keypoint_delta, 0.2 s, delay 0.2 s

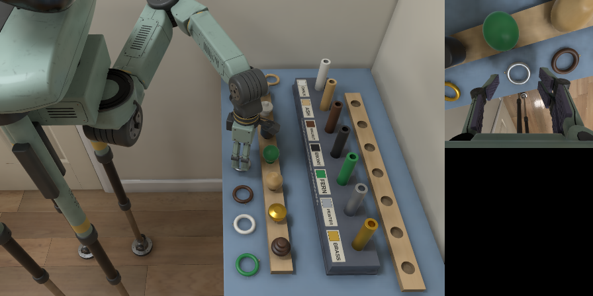R 59 844 654, 0 100 0, -26 0 -97, 70. Base. Camera 901, 0 78 62, 100 0 0

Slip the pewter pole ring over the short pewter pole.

R498516500476499503525499497 B500500500
